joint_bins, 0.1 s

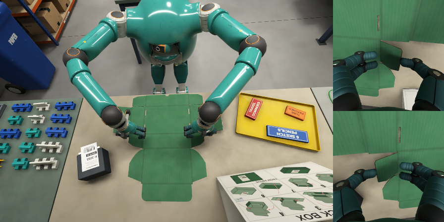R joints 121 52 -94 71 110 -77 -49, 620 -150 52, 0 8 -100, 0 100 8, 45, tips 0 -32 128, 12 30 131, -12 30 131. L joints 121 53 -95 72 110 -77 -48, 620 155 55, 1 -8 -100, -1 100 -8, 45, tips 0 32 127, 12 -30 131, -12 -30 131. Torso joints 385. Base. Camera 863 71 785, -45 -8 -89, -1 100 -9

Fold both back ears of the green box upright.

129 127 130 127 130 127 128 67 128 128 128 128 128 128 128 128 128 129 128 130 128 129 128 130 67 128 128 128 128 128 128 128 128 128 128 128 128 128
